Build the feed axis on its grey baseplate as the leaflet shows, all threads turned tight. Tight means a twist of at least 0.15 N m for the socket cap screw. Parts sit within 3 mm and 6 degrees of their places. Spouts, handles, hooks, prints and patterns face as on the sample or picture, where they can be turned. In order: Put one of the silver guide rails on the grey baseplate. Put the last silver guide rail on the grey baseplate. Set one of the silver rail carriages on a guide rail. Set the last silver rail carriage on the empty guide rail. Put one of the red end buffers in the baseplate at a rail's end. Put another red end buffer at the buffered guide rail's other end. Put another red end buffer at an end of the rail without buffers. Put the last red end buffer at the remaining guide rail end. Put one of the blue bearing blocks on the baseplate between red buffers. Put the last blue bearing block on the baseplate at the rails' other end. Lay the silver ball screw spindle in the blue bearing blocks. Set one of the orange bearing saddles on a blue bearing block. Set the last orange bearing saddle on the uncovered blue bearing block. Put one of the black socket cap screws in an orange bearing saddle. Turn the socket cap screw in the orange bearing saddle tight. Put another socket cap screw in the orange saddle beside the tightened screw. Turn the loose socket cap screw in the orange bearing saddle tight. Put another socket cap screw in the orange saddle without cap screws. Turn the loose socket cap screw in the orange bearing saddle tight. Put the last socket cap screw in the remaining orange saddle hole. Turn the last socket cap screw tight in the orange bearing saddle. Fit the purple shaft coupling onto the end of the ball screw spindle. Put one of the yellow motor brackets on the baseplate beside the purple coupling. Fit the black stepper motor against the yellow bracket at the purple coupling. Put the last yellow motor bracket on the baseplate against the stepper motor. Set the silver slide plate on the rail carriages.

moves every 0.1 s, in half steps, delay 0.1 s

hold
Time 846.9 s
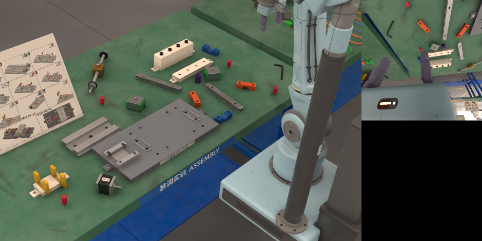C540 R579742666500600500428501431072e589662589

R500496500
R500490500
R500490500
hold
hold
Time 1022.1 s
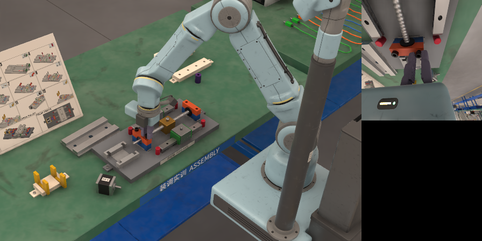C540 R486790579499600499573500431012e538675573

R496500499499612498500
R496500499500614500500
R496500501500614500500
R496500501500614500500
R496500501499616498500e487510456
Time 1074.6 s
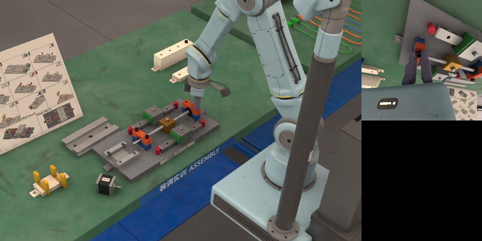C540 R524790618500600500468500405010e555669586

R493504505498614501500e467510471
R495504504498616501500
R496504506498616501500
R498504505498616501500
R498504505498618501500
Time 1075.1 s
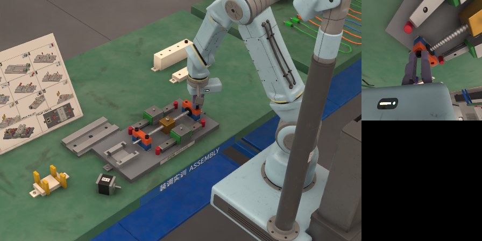C540 R523790619499600500401500486010e547671578

R499504504497616499500
R499504504497616499500
R501504504498616501500
R501504504500614500500e455524467
R503504503500600500500
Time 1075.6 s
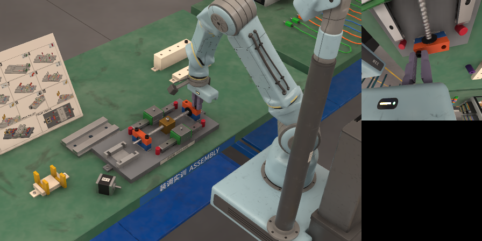C540 R524790620500600500454500589010e535677568

R501504502500578500510
R501504502500544500508
R499504503500510500500
R499504503500470500500
R495504504500434500500
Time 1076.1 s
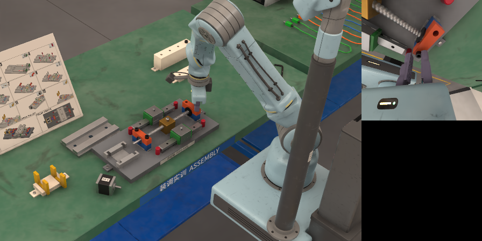C540 R524790621500600500499500600019e531679565

R494502500500406500500
R494498496501392502500
R494498494501384502500
R494500496500384500500
R495500493500386500500
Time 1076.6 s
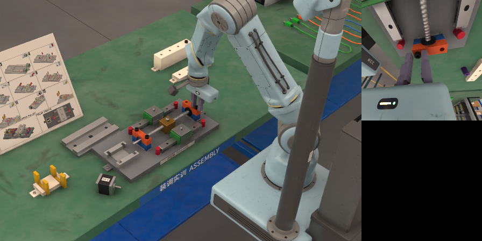C540 R523790620499600500416499554019e542673575

R499500492500384500500
R501500491503384501500
R501500491503384501500
R504500492500388500500
R504500494500384500500
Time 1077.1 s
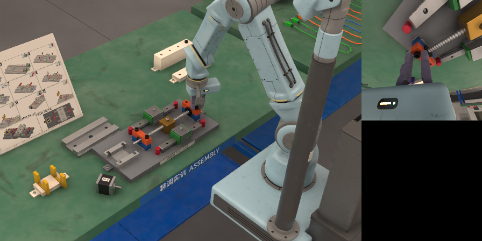C540 R522790618499600500414499449019e550670582

R507500495501386502500
R509498495503384501500
R509498497502384499500
R508500499500386500500
R507500502501384502500e522500522
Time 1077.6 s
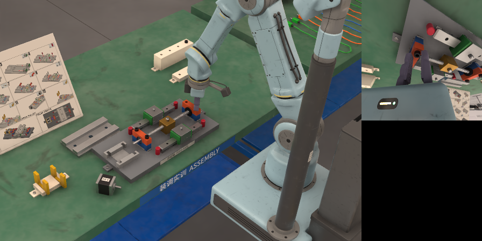C540 R524790617499600500508500400019e558669589

R508500504501386502500
R506500504502386499500
R507500508502384499500
R505500507501386502500
R503500508501386502500
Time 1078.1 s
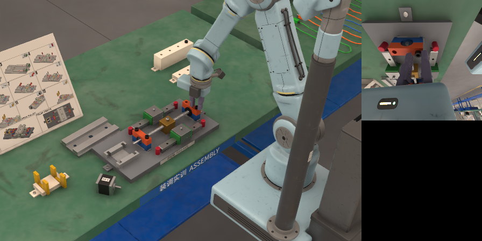C540 R526790618499600500588501453019e563669594

R501500510500384500500
R499500509500388500500
R496500508500402500500
R495500504500420500482
R496500499500454500500
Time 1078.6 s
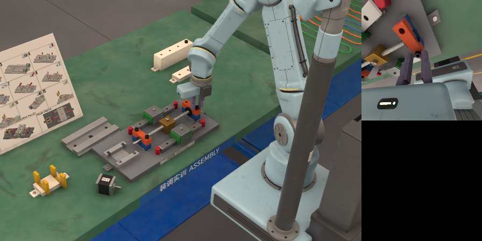C540 R526790620499600499581502559019e571671604

hold
hold
hold
hold
hold
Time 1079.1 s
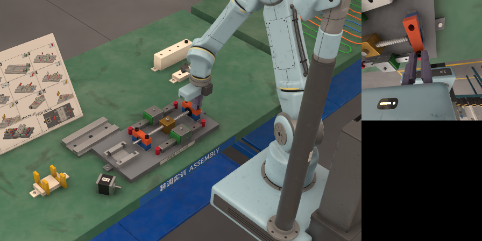C540 R525790620499600499573502569011e571672604

R501502497500532500500
R503502497500566500500
R502502495500592500500
R502502495500610500500
R500502494499614498500e472494467
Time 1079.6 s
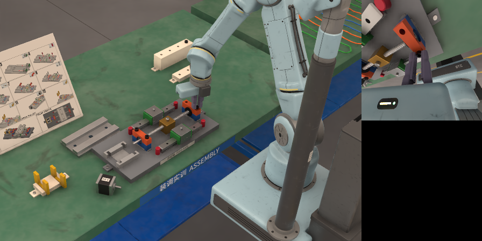C540 R525790619498600500598502521010e567670599

R498504494499616498500
R498504494500618500500
R496504495500620500500
R494504496498616501500
R492504496498614501500
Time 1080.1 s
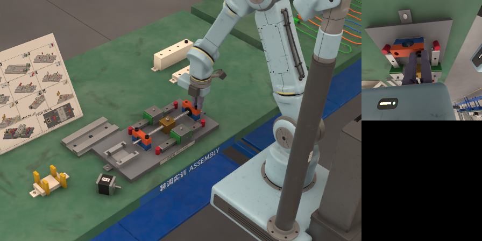C540 R525790618499600500562501421010e561669592

R493504498499616498500e467502471
R491504499499616498500
R492504501498616501500
R492504501498616501500
R492504503500618500500
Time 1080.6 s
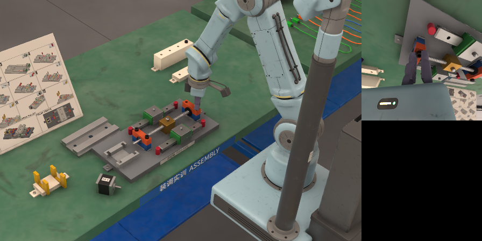C540 R524790618499600500469500405010e555669586

R493504505500618500500
R494504506498618501500e463510473
R496504506498618501500
R496504506498618501500
R498504507498618501500
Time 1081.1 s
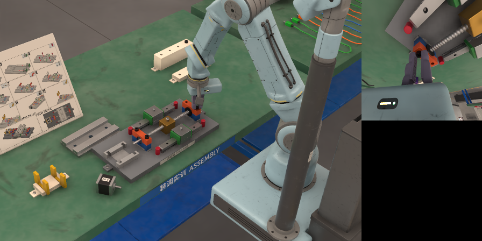C540 R523790619500600501401500486010e547671578

R500504506498616501500
R500504506498616501500
R502504506497616499500
R504504505499616498500
R503504503500598500500e459526468
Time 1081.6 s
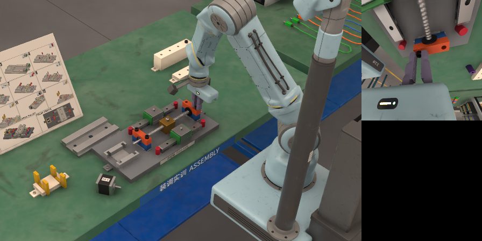C540 R524790620500600500445500583010e537675570

R503504503500580500510
R501504502500546500508
R499504504500512500500
R497504503502470499500
R495504504502436499500
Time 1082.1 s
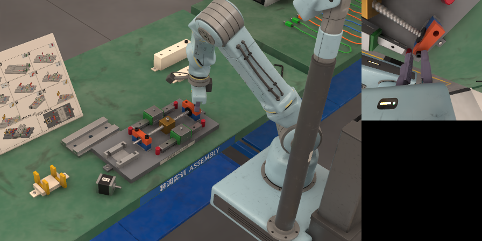C540 R525790621500600500499500600019e531680565

R494502500501408502500
R493498498501392502500
R494498496500386500500
R494500494500386500500
R495500493501384502500
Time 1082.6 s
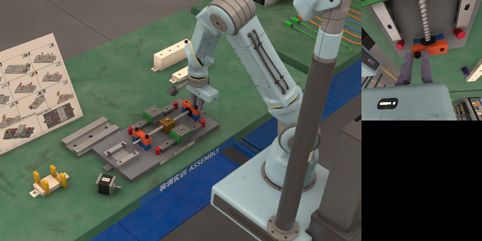C540 R523791620500600500416500555019e541674575

R499500490503384501500
R501500491502384499500
R501498491500386500500
R502498493500384500500
R506500494503384501500
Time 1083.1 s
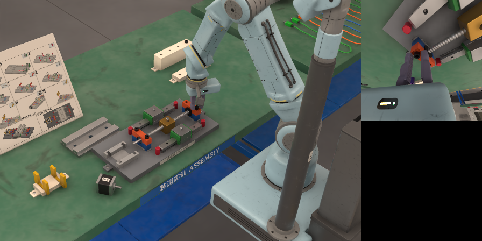C540 R522791618499600500414499449019e550670582

R507500495503386501500
R507500495500386500500
R508500497500384500500
R509500501501382502500
R510500503501386502500
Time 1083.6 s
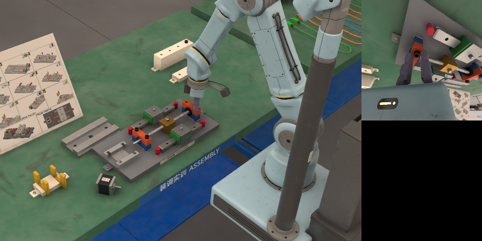C540 R524791617499600499497499400019e556669588

R510500503502386499500
R508500504502386499500
R506500504501386502500
R503500508501386502500e522502526
R503500509500382500500e520504527
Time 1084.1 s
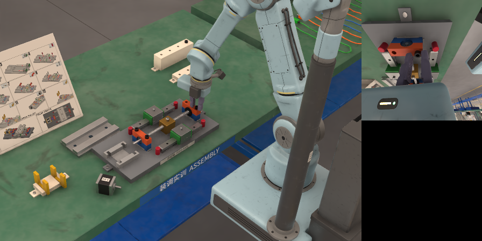C540 R526790618499600500587501452019e564669595

R501500508500384500500
R499500509500386500500
R496500508500404500500
R495500504501424502482
R496500501501456502500
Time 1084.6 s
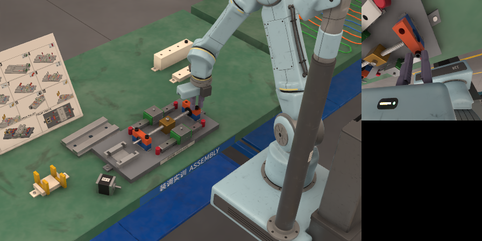C540 R526790620499600499581502559019e570671604

R497500499500486500500
hold
hold
hold
hold
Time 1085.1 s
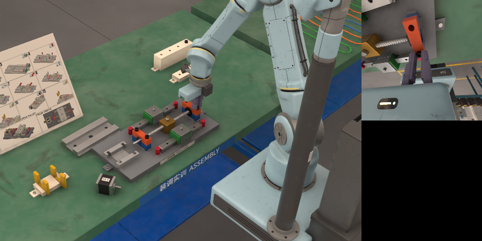C540 R525790620498600499573502569010e571672604

R501502497500532500500
R503502497500566500500
R502502495499592498500
R502502495499610498500
R500502494500616500500
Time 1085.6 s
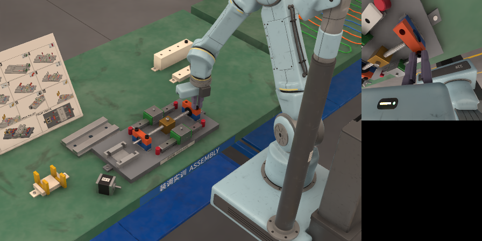C540 R525790619499600499598501521010e567670600

R498502494500614500500
R498502494499614498500
R496502495499614498500e470498468
R494502496500618500500
R492502496500618500500
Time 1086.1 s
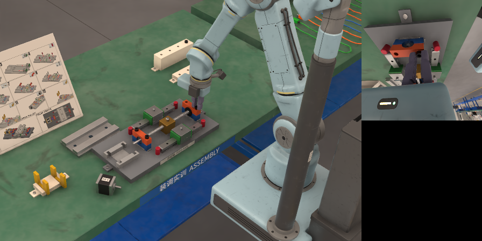C540 R525790618499600500562500422010e560669591

R493502498498614501500
R491502499498614501500
R492502501500590500500
R494502500500568500500
R494502502498566501500
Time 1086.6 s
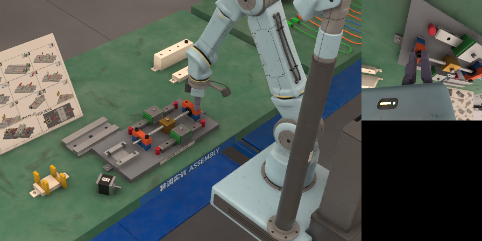C540 R524790618499600500475500403010e555669587

R492502503498578501500e474506481
R492502503500580500500
R492502503500580500500
R495502504498582501500
R495502504498582501500
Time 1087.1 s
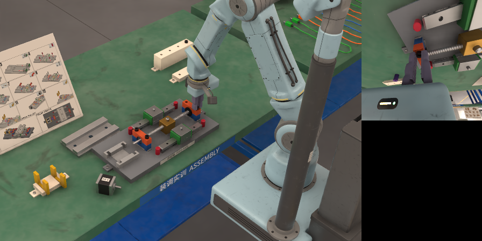C540 R524790618499600500414500450010e549671581

R495504504498582501500
R496504506500582500500
R498504505500582500500
R498504505498580501500
R498504505498582501500
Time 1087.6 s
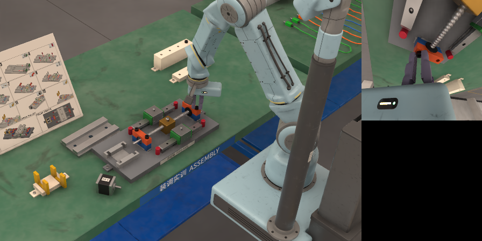C540 R523791619500600500403500525010e543673576

R499504504500580500500
R499504504500560500500
R499500498500474500500
hold
hold
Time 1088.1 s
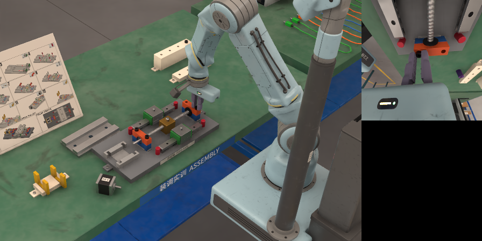C540 R523791620500600500414500551011e542673574

hold
hold
R498502501500518500500
R499504503500540500500
R499504503500558500500
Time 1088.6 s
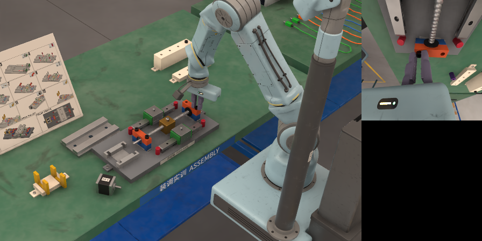C540 R523791620500600500416500554010e541673574

R501504502498572501500
R503504503498576501500
R503504503500576500500
R505504502499576498500
R504504501499574498500
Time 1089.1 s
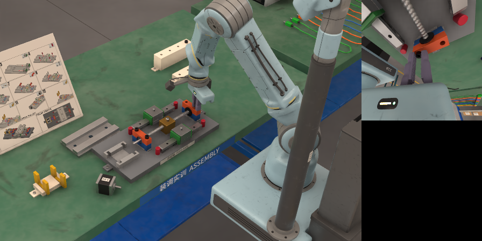C540 R524791620500600500470500595012e534677568

R504504501500562500500
R504504501502548499500e474518481
R503504501500530500500
R500504500500512500500
hold
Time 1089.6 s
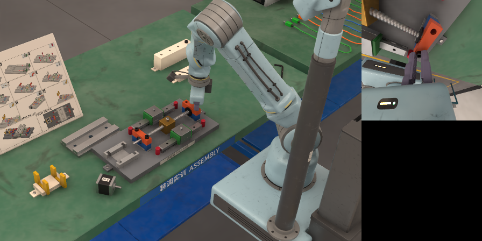C540 R525791621500600500513500599011e530680564

hold
R500500500500500500500
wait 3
R500500500500500500510
hold
hold
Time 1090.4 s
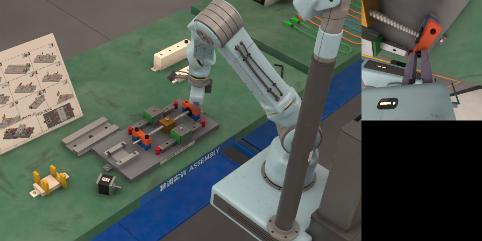C540 R525790621500600500513500599016e530680564

hold
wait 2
R499500503
R499496504500498500500
R500482513500492500500
R500468523499486498500
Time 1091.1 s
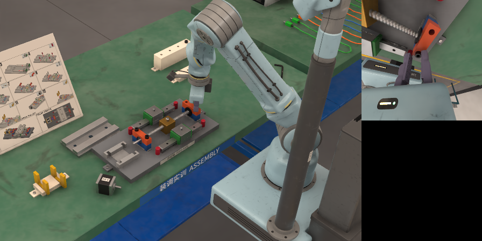C540 R525789622500600500510500599021e531679565

R497468552499468496500
R493476583501450496500
R492488604502438495500
R493496613502430493500
R492500617504428492500
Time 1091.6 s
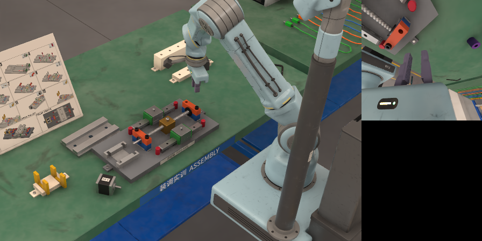C540 R523783645505600501462501592021e532682581

R492500617505430496500
R489500616505430496500
R490502618505428496500
R488502617508428497500
R489500620508428499500
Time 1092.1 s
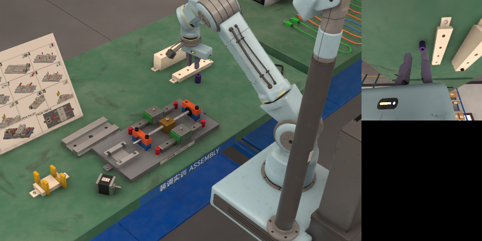C540 R520784674506599508415501553021e533689600

R488500617508428499500
R488500618508428499500
R486500619509428501500
R488502617509428501500
R489504603508436504500
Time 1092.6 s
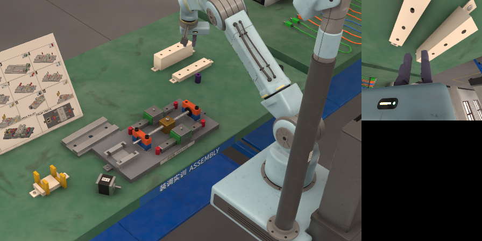C540 R517784707498599516401500487021e541701623

R488508587506446504500
R491514560505462502500
R492522532503480501500
R493516511503492501500
R497506503
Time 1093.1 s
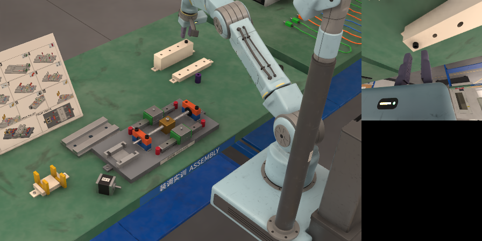C540 R515788724490598518412499452021e549720640

hold
hold
R500506500
R502510499
R504520501
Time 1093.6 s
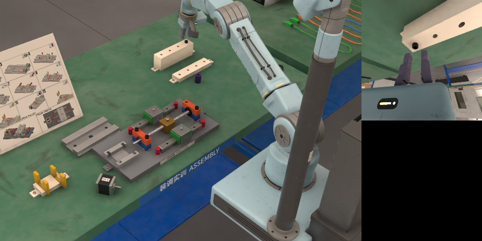C540 R515789724489598518412499452021e549720640

R506524500
R506522500
R503512501
R501506502
hold
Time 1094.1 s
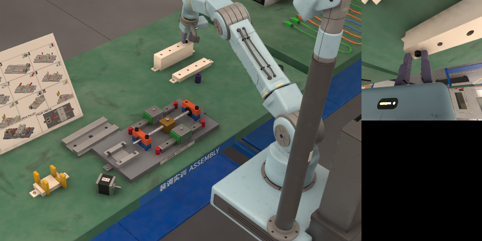C540 R516793725489598518412499452021e549721641

hold
R500498500500500500479
hold
hold
hold
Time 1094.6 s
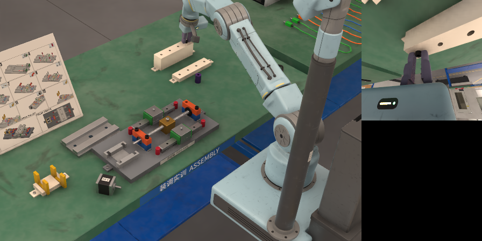C540 R516793725489598518412499452012e549721641

hold
hold
hold
hold
R498494501
R498484501
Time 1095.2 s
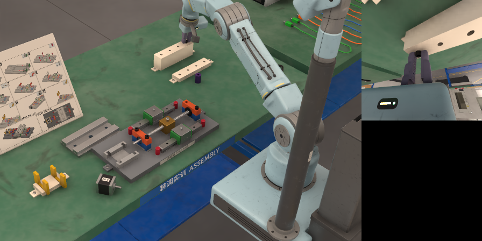C540 R516793725489598518412499452012e549721641

R500458500
R499434498
R500420494500496500500
R499416485500490500500
R499430456500474500500
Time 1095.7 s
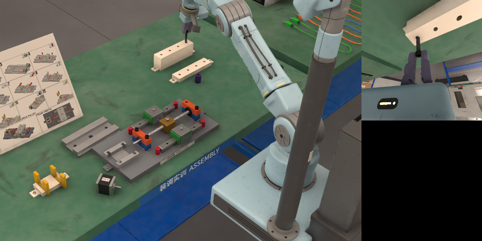C540 R516780724489598518413499451012e550716639

R500452426500456500500
R500472409500444500500
R499488399498438501500
R499498394498436501500e530428445
R499500386500430500500
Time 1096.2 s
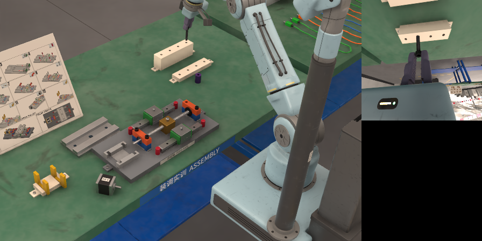C540 R516768704482598512441499419012e557693626

R500500379500426500500
R502500379500426500500
R501500381500428500500
R500498379500426500500
R502498379500424500500
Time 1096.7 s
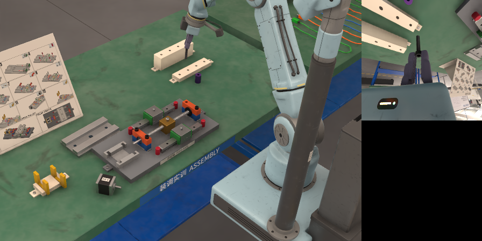C540 R516768668478598497513500401012e568675609

R504500382500428500500
R504504382499428498500
R503506380499426498500
R501520400498438501500
R503538423498452501500
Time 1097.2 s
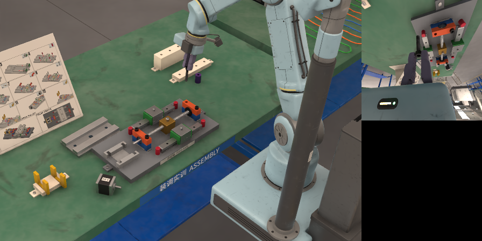C540 R517768635485598485574501432012e573668599

R501540455498470501500
R499528479500486500500
R501514496
R500506500
hold
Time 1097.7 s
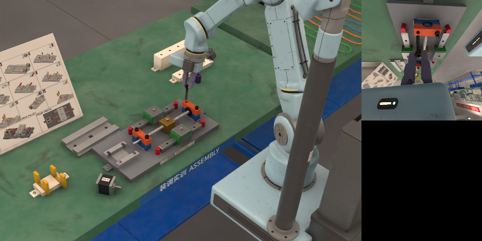C540 R517776626488598482585501448012e571669600

hold
hold
R500502500
R500506500499500498500
R498508501499500496500
R499508503499500496500
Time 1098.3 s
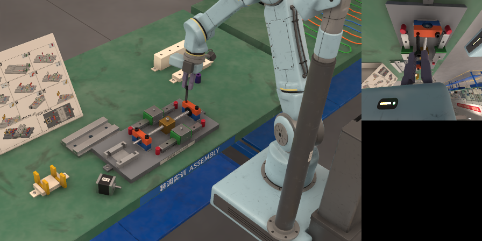C540 R517777627489598482585500447012e571670601

R500508500
R500510500
R500510500
R500510500
R499510498
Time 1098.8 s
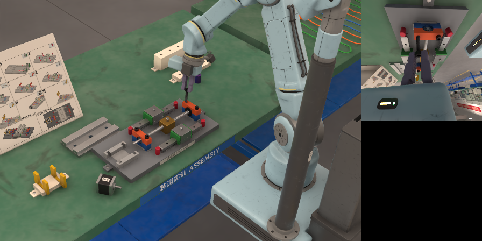C540 R517780627490598481585498447012e569671603

R500510500
R500510500
R500510500
R500508500
R500510500
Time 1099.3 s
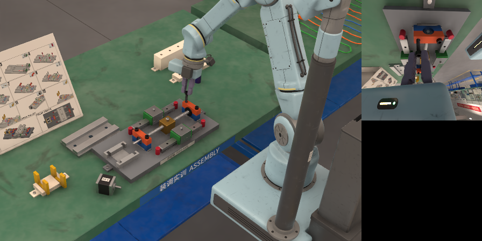C540 R517782627490598481585498447012e568672604

R500510500
R500510500
R500510500
R500510500
R500510500
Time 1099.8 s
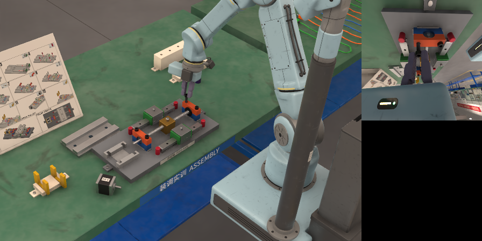C540 R517785627490598481585498447012e567673606

R500510500
R500510500
R500510500
R500510500
R500510500
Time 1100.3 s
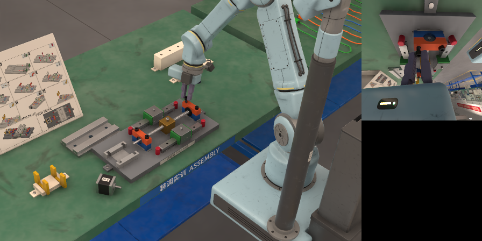C540 R517788627490598481585498447012e566675608

R500508500
R500508500
R500498500
hold
R500496500500500500500
